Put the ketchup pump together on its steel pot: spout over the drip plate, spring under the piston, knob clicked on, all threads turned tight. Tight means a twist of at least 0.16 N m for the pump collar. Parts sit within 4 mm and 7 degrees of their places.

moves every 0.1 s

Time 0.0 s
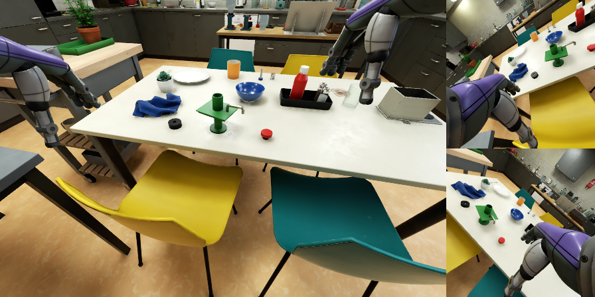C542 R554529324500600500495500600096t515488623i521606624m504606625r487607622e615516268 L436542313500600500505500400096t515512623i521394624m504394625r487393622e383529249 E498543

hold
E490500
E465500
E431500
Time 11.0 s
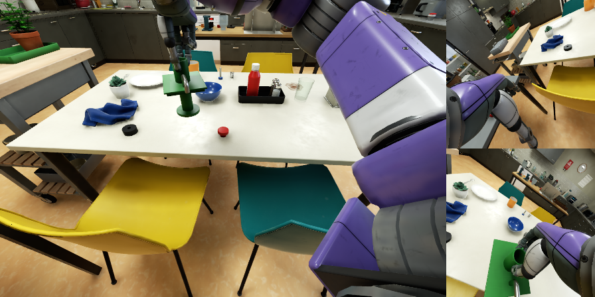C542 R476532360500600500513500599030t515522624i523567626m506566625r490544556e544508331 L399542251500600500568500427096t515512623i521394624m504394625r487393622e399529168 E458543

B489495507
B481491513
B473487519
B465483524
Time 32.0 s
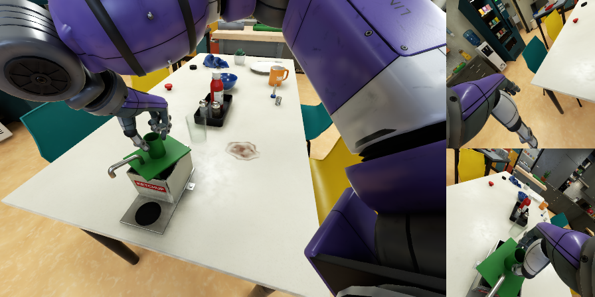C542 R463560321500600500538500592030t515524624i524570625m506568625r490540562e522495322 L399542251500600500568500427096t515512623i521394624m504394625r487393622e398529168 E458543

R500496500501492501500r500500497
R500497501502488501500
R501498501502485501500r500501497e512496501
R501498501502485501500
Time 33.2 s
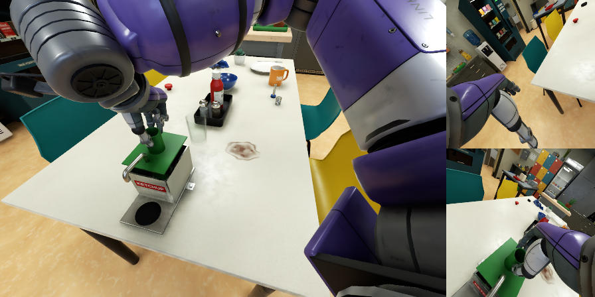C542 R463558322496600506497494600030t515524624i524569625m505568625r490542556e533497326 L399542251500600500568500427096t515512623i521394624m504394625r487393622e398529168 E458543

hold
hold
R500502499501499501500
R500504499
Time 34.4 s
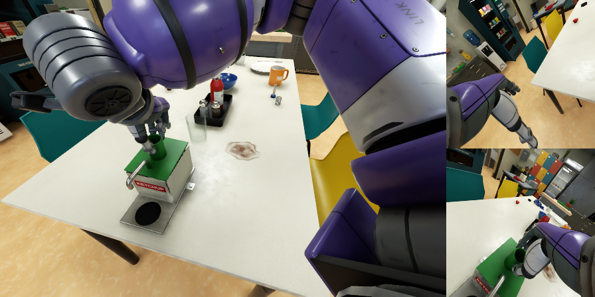C542 R464562320495600506497493600030t515524624i524570625m505568625r490542556e532499326 L399542251500600500568500427096t515512623i521394624m504394625r487393622e398529168 E458543

R499502500497500498500
R499502501497500498500
R499502501497499498500
R499502502
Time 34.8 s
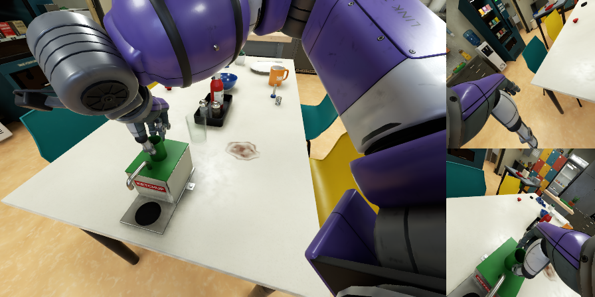C542 R464563321498600502496498600030t515524624i524570625m505568625r490542556e532499327 L399542251500600500568500427096t515512623i521394624m504394625r487393622e399529168 E458543

R499503502499500499500
R499503501
R499502501
hold
hold
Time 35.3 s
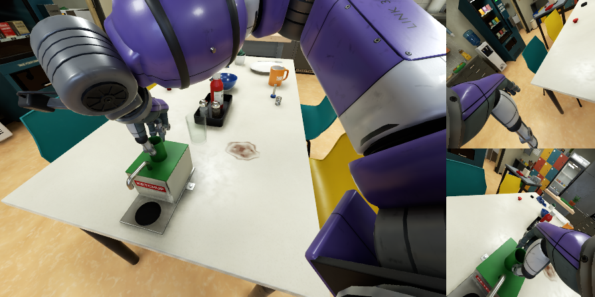C542 R463564321499600502496498600030t515524624i524569625m505568625r490542556e531500327 L399542251500600500568500427096t515512623i521394624m504394625r487393622e398529168 E458543

Rt501519495i499489497m501491497r500501500 L498495502
R500501500500499500500t500509498i499495499m500496499 L496488504
Rt500499500i500501500m499500500r500499500 L494482507
R500500500t500499500m499501500r500499500 L492478509
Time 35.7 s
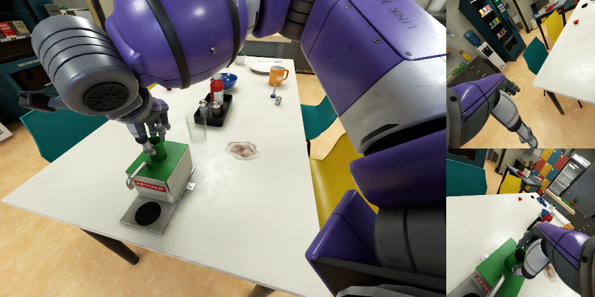C542 R463564321499600502496498600031t515523624i524570625m506568625r490543556e532500327 L397539252500600500568500427096t515512623i521394624m504394625r487393622e398527171 E458543

R500494500499500500500t500499500i500502500m500502500 L494482507
R500486500499501500500t500498500i500502500m500502500 L496487505
R501475501499501499500t500497500i500504500m500504500 L498493502
R502466501t500493500i500506500m501508500r500499504e507483493
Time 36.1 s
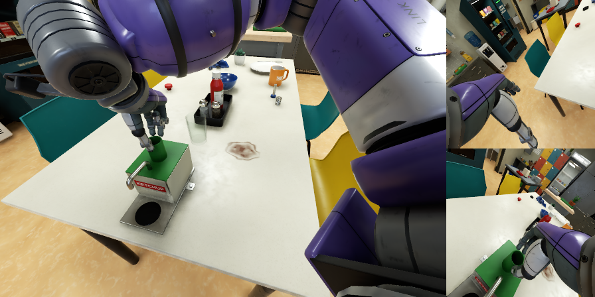C542 R463558321499600501496499600037t515520624i524573625m505572625r490542556e533498326 L395532255500600500568500427096t515512623i521394624m504394625r487393622e397525176 E458543

R503459503t500495500r500499507
R504455504r500499508e510488495
R505459505e508495498
R505465504r500500503e506496498
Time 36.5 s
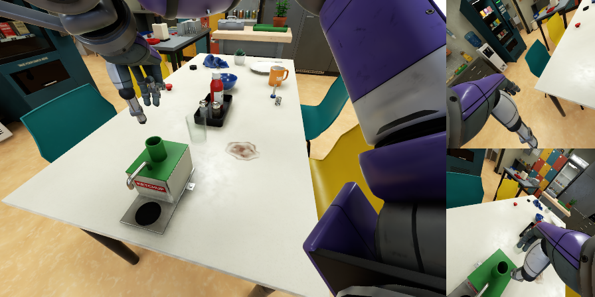C542 R465542323499600500496500600047t515516624i524578625m506578625r490540563e537493324 L395532255500600500568500427096t515512623i521394624m504394625r487393622e397525176 E458543

R504474503r500500502e504494497
R503483502e503494497
R501492501
hold
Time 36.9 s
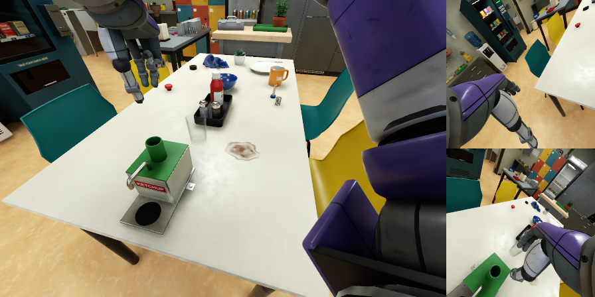C542 R466532324500600500496500600048t515515624i524578625m506578625r490540566e538491323 L395532255500600500568500427096t515512623i521394624m504394625r487393622e397526176 E458543

hold
hold
B498499501
B493496503
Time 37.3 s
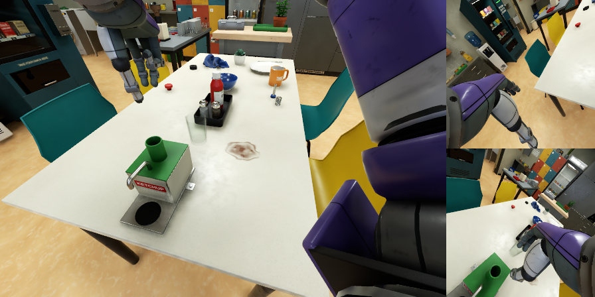C542 R466532324500600500496500600048t515515624i524578625m506578625r490540566e539491323 L395532255500600500568500427096t515512623i521394624m504394625r487393622e397525176 E458543

B486491506
B478486510
R502499500500500500500 B472482513
B465477515
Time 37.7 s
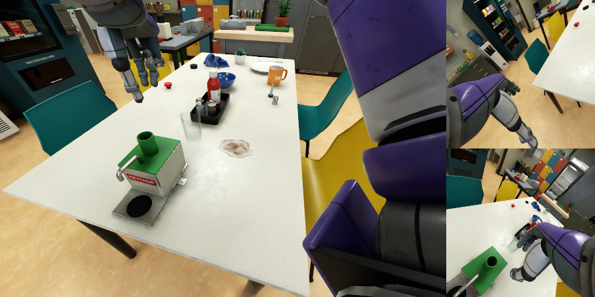C542 R466532324500600500496500600048t515515624i524578625m506578625r490540566e537491323 L395532255500600500568500427096t515512623i521394624m504394625r487393622e395525177 E458543

R501500500 B459473518
B453470521
B449467523
B447465524
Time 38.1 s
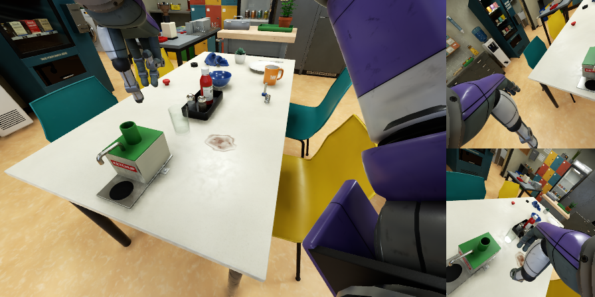C542 R466532324500600500496500600048t515515624i524578625m506578625r490540566e536491324 L395532255500600500568500427096t515512623i521394624m504394625r487393622e393525178 E458543

B443463526
B441462526
B441461526
B441461527
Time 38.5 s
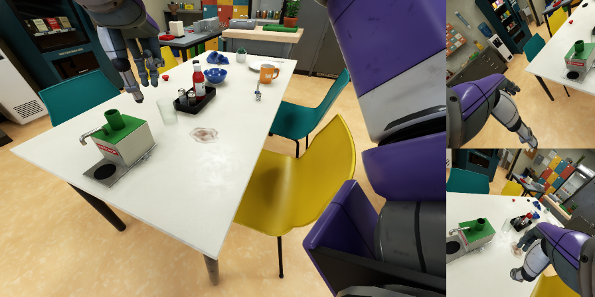C542 R466532324500600500496500600048t515515624i524578625m506578625r490540566e536491324 L395532255500600500568500427096t515512623i521394624m504394625r487393622e393526178 E458543

B442462527
B444463525
B447465524
B450467523
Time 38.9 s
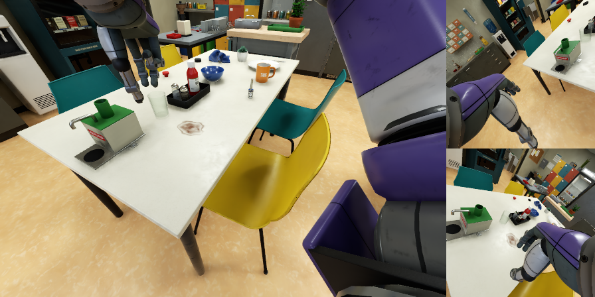C542 R466532324500600500496500600048t515515624i524578625m506578625r490540566e536491324 L395532255500600500568500427096t515512623i521394624m504394625r487393622e393526178 E458543

B454471521
B461475517
L498501501500500500500 B466478515
B473483512
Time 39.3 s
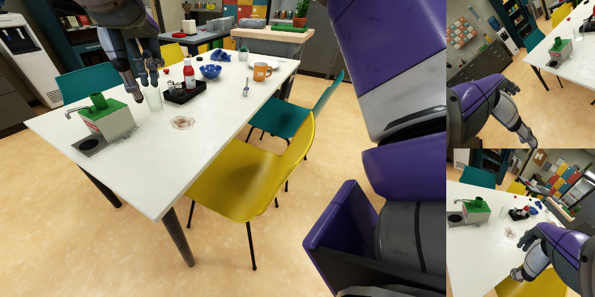C542 R466532324500600500496500600048t515515624i524578625m506578625r490540566e538491323 L395532255500600500568500427096t515512623i521394624m504394625r487393622e396526176 E458543

B480487509
B488492506
B495497503
B498498500
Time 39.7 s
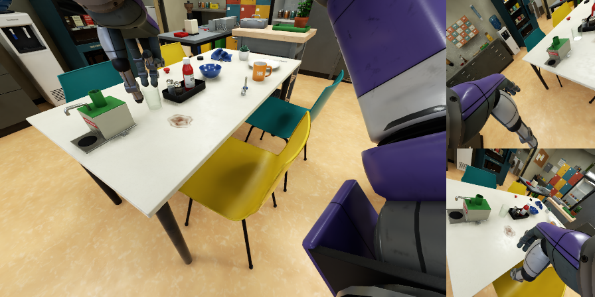C542 R466532324500600500496500600048t515515624i524578625m506578625r490540566e538491323 L395532255500600500568500427096t515512623i521394624m504394625r487393622e396526176 E458543

B499496500
B498493500
B496489500
B494486500
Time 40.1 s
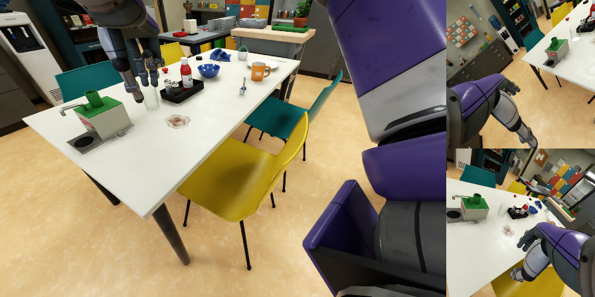C542 R466532324500600500496500600048t515515624i524578625m506578625r490540566e538491323 L395532255500600500568500427096t515512623i521394624m504394625r487393622e396525176 E458543

B493483500
B493480500
L500500500 B492478500
B491475501
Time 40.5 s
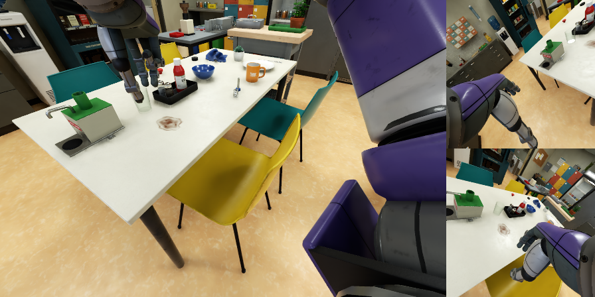C542 R466532324500600500496500600048t515515624i524578625m506578625r490540566e537491322 L395532255500600500568500427096t515512623i521394624m504394625r487393622e395525175 E458543

B490473501
B489470500
B488468500
B488467500
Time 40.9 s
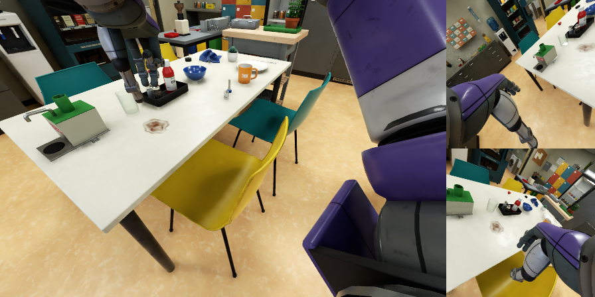C542 R466532324500600500496500600048t515515624i524578625m506578625r490540566e537491322 L395532255500600500568500427096t515512623i521394624m504394625r487393622e395525175 E458543

B488465501
B487463501
B486463500
B485461500
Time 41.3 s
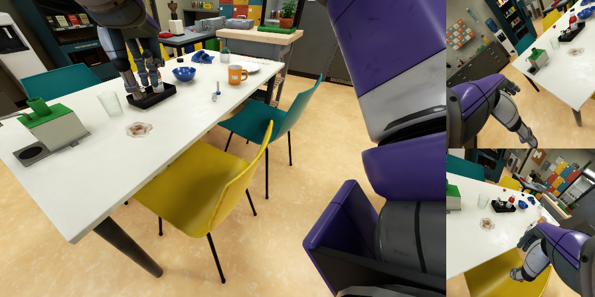C542 R466532324500600500496500600048t515515624i524578625m506578625r490540566e538491323 L395532255500600500568500427096t515512623i521394624m504394625r487393622e397525176 E458543

B486461501
B486460501
B486461500
B485460500
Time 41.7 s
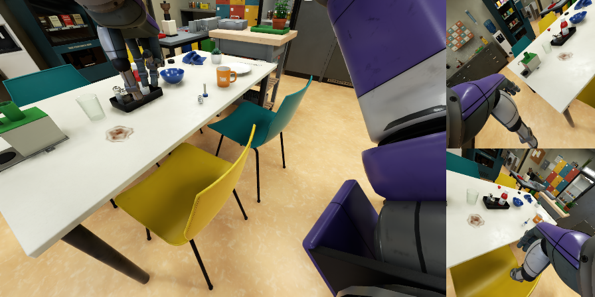C542 R466532324500600500496500600048t515515624i524578625m506578625r490540566e539491323 L395532255500600500568500427096t515512623i521394624m504394625r487393622e397525176 E458543

B485461500
B486461501
B487463501
B487464500
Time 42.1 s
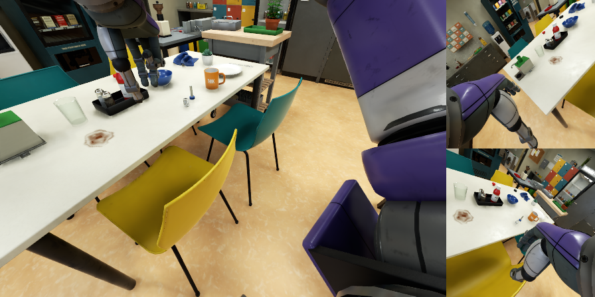C542 R466532324500600500496500600048t515515624i524578625m506578625r490540566e537491322 L395532255500600500568500427096t515512623i521394624m504394625r487393622e395525175 E458543

B487465500
B488467500
B489468501
B490471501
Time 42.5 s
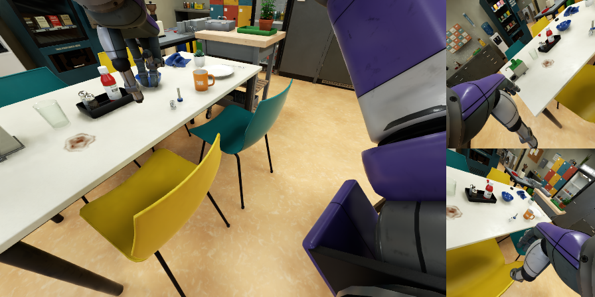C542 R466532324500600500496500600048t515515624i524578625m506578625r490540566e538491323 L395532255500600500568500427096t515512623i521394624m504394625r487393622e397525176 E458543

B490473500
B491476500
B492478500
B493481500
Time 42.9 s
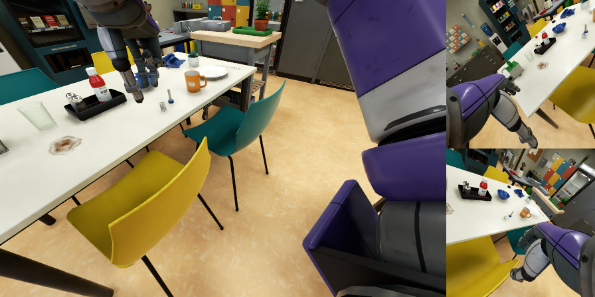C542 R466532324500600500496500600048t515515624i524578625m506578625r490540566e537491323 L395532255500600500568500427096t515512623i521394624m504394625r487393622e396525175 E458543

B494484500
B495487500
B496490500
B498493500
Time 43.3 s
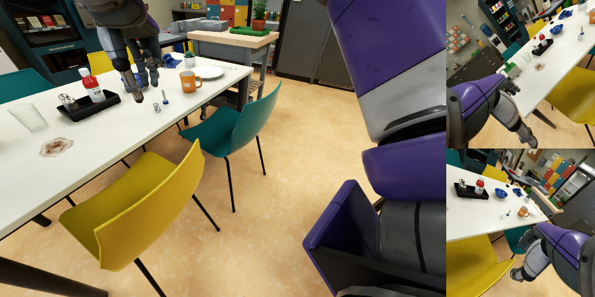C542 R466532324500600500496500600048t515515624i524578625m506578625r490540566e538491323 L395532255500600500568500427096t515512623i521394624m504394625r487393622e396525176 E458543

hold
B501498500
B504495500
B510490500
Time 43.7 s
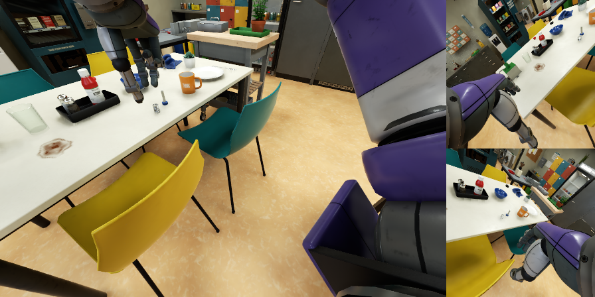C542 R466532324500600500496500600048t515515624i524578625m506578625r490540566e538491323 L395532255500600500568500427096t515512623i521394624m504394625r487393622e397526176 E458543

B516485500
B521480500
B525475500
B529471500
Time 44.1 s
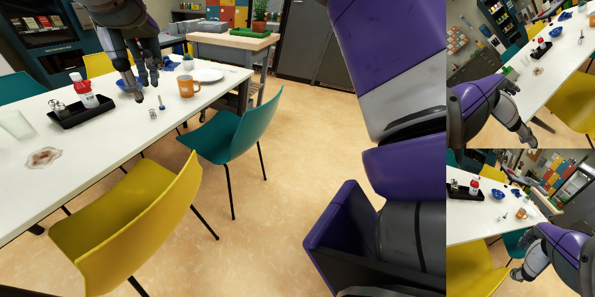C542 R466532324500600500496500600048t515515624i524578625m506578625r490540566e538491321 L395532255500600500568500427096t515512623i521394624m504394625r487393622e397526174 E458543

B532468500
B534466500
B537464500
B538463500
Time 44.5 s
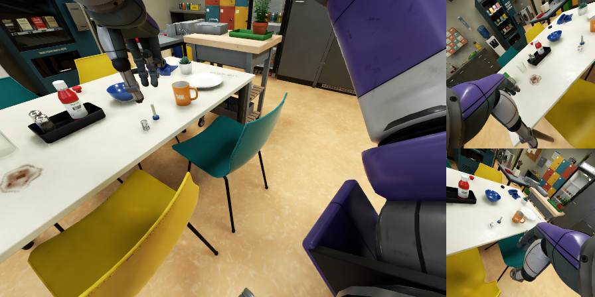C542 R466532324500600500496500600048t515515624i524578625m506578625r490540566e538491320 L395532255500600500568500427096t515512623i521394624m504394625r487393622e397526173 E458543

B538463500
B537464499
B535466499
B533467500
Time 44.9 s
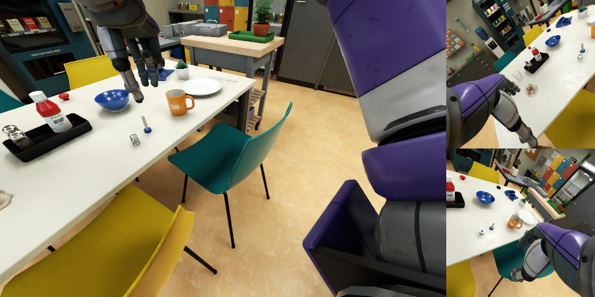C542 R466532324500600500496500600048t515515624i524578625m506578625r490540566e538491320 L395532255500600500568500427096t515512623i521394624m504394625r487393622e397525173 E458543

B530470500
B527474500
B522478500
B518482500
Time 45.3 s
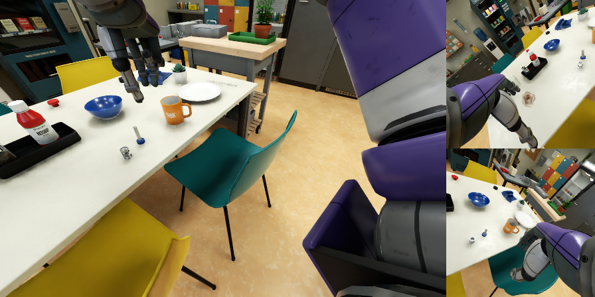C542 R466532324500600500496500600048t515515624i524578625m506578625r490540566e538491321 L395532255500600500568500427096t515512623i521394624m504394625r487393622e397525174 E458543

B513487500
B508493500
hold
hold
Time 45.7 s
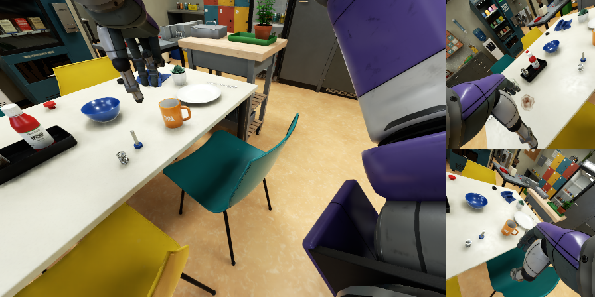C542 R466532324500600500496500600048t515515624i524578625m506578625r490540566e538491323 L395532255500600500568500427096t515512623i521394624m504394625r487393622e397525176 E458543

hold
hold
hold
hold
Lr500504501
